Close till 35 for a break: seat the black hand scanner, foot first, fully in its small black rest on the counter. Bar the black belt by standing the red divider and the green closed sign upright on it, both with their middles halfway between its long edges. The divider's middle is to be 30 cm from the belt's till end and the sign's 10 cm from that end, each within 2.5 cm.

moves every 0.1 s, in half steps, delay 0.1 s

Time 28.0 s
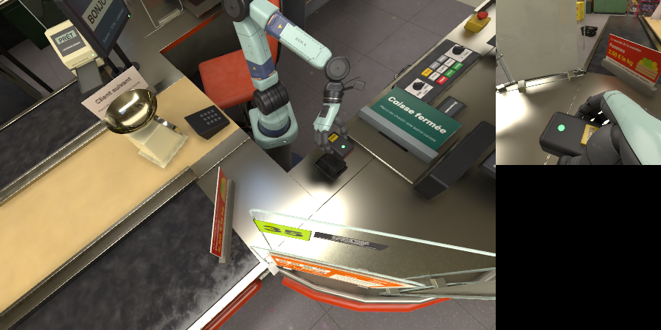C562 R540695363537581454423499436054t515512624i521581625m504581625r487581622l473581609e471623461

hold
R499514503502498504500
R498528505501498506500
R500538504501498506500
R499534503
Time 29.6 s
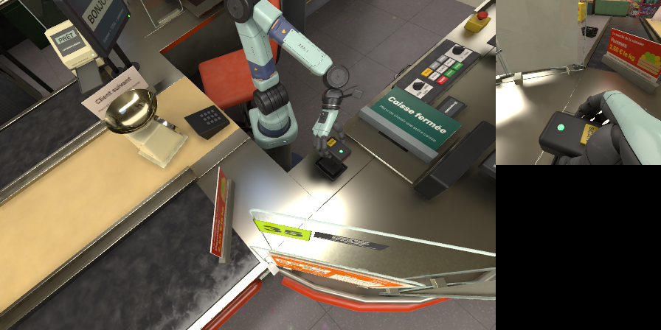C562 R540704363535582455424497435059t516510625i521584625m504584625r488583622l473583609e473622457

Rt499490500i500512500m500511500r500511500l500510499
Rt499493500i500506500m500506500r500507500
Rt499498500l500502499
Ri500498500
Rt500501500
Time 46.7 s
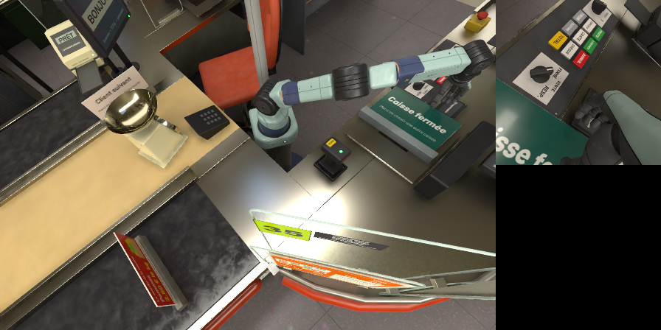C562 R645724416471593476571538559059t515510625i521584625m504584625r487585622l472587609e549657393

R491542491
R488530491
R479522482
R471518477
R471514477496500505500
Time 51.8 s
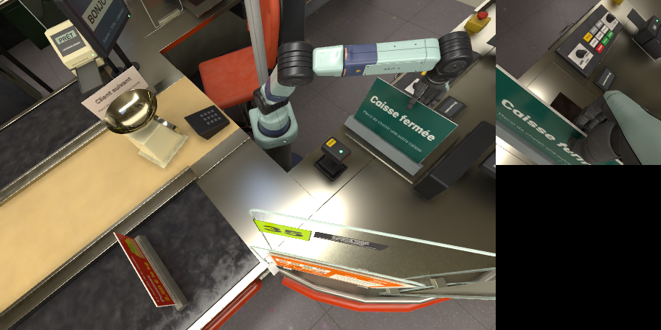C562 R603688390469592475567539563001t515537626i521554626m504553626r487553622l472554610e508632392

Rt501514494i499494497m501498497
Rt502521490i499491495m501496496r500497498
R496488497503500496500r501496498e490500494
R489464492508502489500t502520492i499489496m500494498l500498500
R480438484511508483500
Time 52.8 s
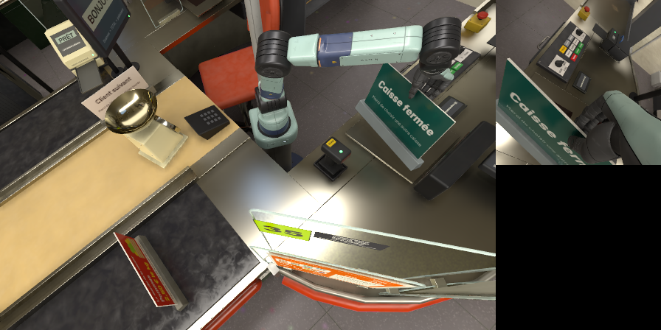C562 R594663384484598488585520550000t516539624i520554625m504552625r487549621l472549609e491625401

R443414467500542491500
R441422468498542492500
R437430469497542495500
R433436466497544495500
R430442463498544496500
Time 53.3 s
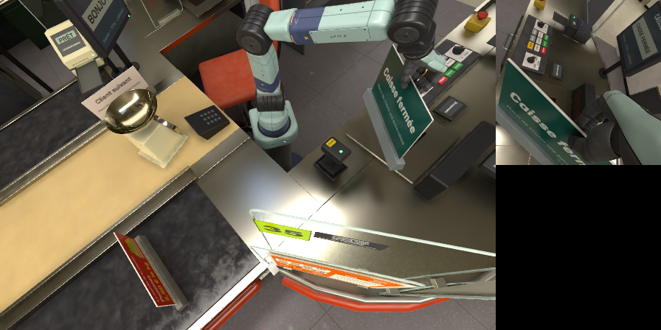C562 R580645377488599492598513517000t516540624i520554625m504552625r487549621l472549609e484619422

R423448460500544496500
R418454459500542496500
R412460457500542496500t500520492
R409466454500542496500
R402472451500544496500e538506557
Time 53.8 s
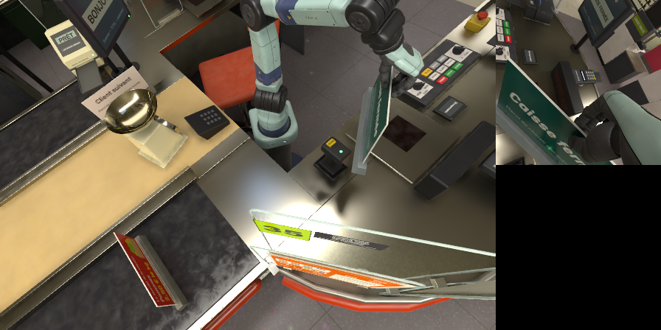C562 R560635367490599496598509482000t515540624i520555625m504552625r487549621l472549609e489619443

R397478450500544496500e536506544
R394484449500544496500e530506529
R391488448501542497500e520504516
R390494446501542497500
R387498444501542497500
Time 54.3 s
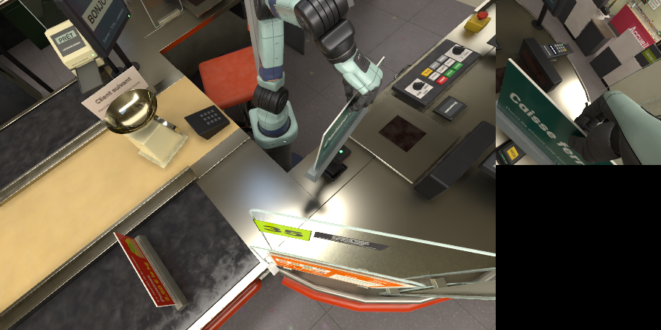C562 R535631354493600499586505449000t515540624i520555625m504552625r487549621l472549609e495620450

R385504445500544496500
R386508446501544497500t499519492i500487495
R387512448501544497500
R386518446501542497500
R387522448501542497500
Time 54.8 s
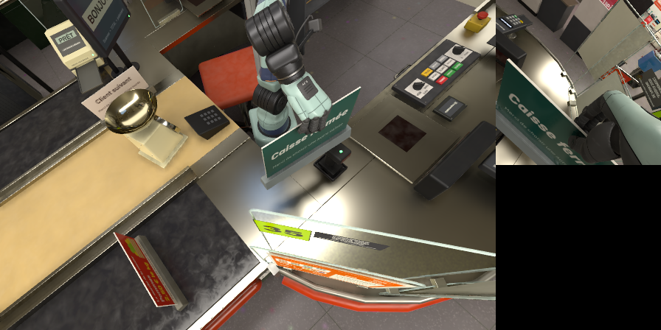C562 R509634341497600502562503422000t515540624i521555626m504552625r487550621l472549609e495619447

R387526448499542498500
R388528450499544498500
R391532451500544500500
R394536453500544500500
R397538454500544500500
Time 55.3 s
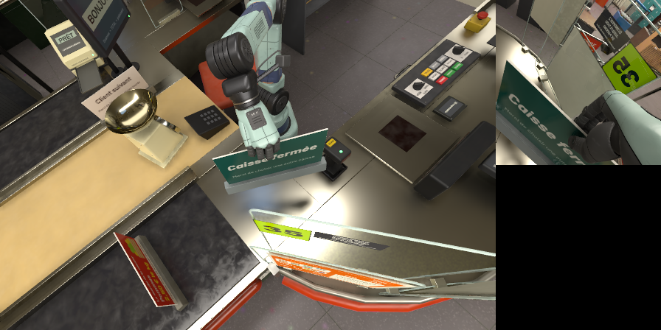C562 R482641329500600503531503405000t515540624i521555626m504552625r487550621l472549609e491619441

R399542458498544501500
R402544458498544501500
R404546459498542501500
R407548460498542501500
R408552462498544501500
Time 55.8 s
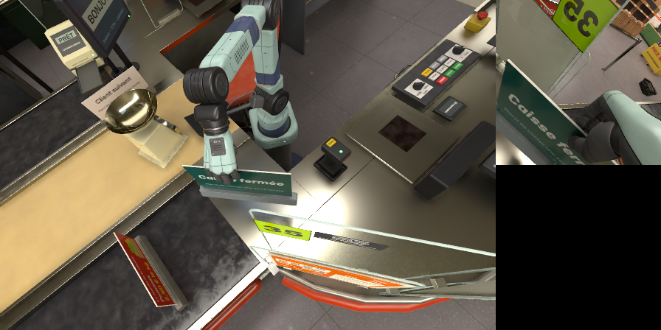C562 R459652319501600502496502400000t515540624i521555626m504552625r487550621l472549609e485618435

R411554462499544503500
R410556461499544503500
R413558461499544503500e455506463
R411562462498544501500
R413562463498542501500
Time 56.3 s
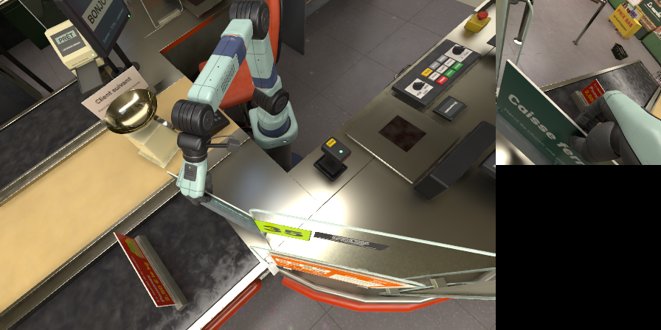C562 R437666310501600502460502408000t515540624i521555626m504552625r487550621l472549609e475619427

R418564463498540501500
R423562465499536503500
R430558468499532503500
R443550472498524501500
R455542477498518501500
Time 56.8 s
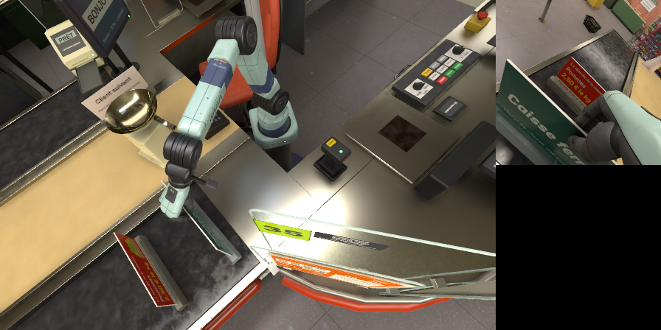C562 R420680302500600501436501423000t515540624i521555626m504552625r487550621l472549609e467622415

R470530482
Rt498518493
R496502497500502500500
hold
R500498500
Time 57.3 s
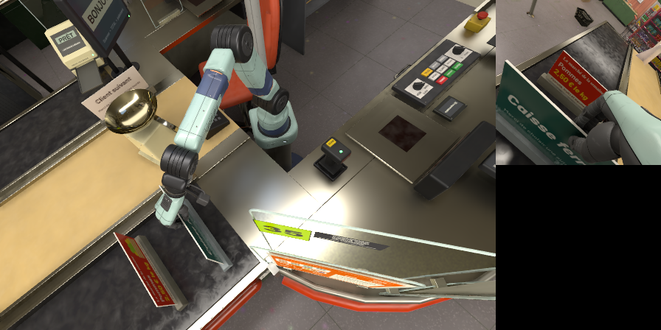C562 R416684300500600500433500426000t515540624i521554626m504552625r487550622l472549609e465624412

R500500500
R493510495498496501500
R487520489499494503500
R487524489
R494522494500498500500
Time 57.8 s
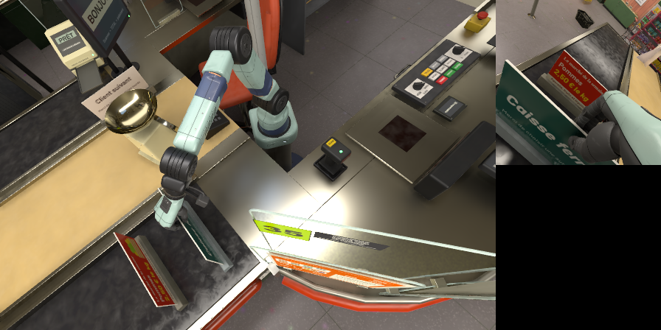C562 R414687298499600500434500425000t515540624i521554626m504552625r487550622l472549609e463625410

R497518499
R500514500
R500508500
hold
hold
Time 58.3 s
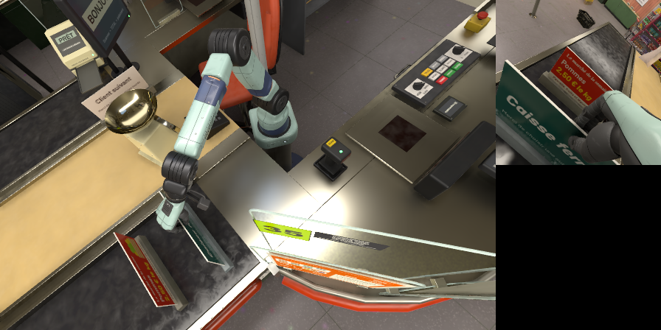C562 R414690298500600500435500424000t515539624i521554626m503552625r487550622l472549609e463625410

R500500500t499514494i500490496m500497499
R500498500t499505499i500497499m500499500r500499500
Rt500499500i500501500m500501500r500501500l500501500
R501492502t500497500i499503500m500503500r500504500l500504500
R502472504t500495500i500505500m500505500r500504499l500505500
R505448504t500483499i500516499m500517500r500518500l500521500
R513428511t500473500i500522500m500522500r499529500l501526501
R523418517t500467500i500533500m500534500r500534501l500537498
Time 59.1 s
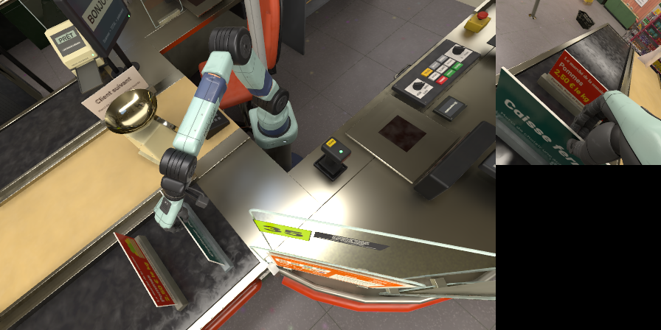C562 R414684299499600500435499424021t515528625i521565625m503563625r487561622l472562610e464624412

R532420526i500525500r501524501l499524498
R536430528m501517499r501516499l500514497
R536446528r501508499l500506498
R530460525
R519478517m500501500
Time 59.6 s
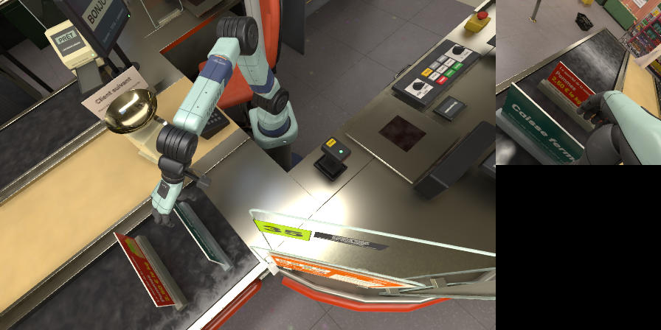C562 R422667305499600500435499424079t515499625i521594625m504594625r488594622l472594607e471621418

hold
hold
hold
hold
hold
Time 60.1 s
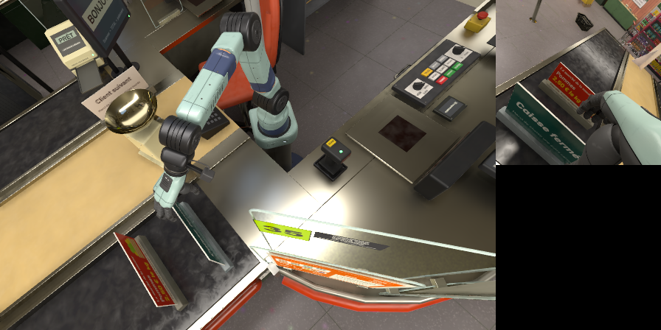C562 R423665306500600500435500424080t515499625i521594625m504594625r488595622l472595607e471621419

hold
hold
hold
hold
hold
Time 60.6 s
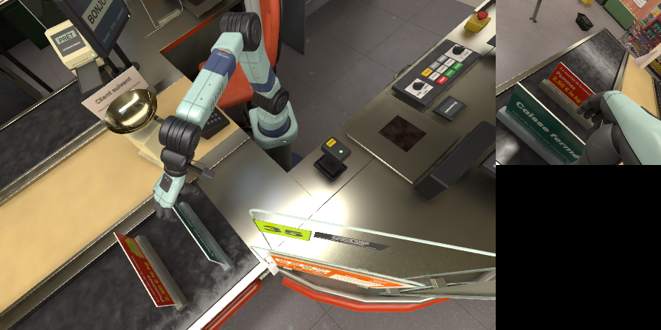C562 R423666306500600500435500424080t515499625i521594625m504594625r488595622l472595607e471621419

done
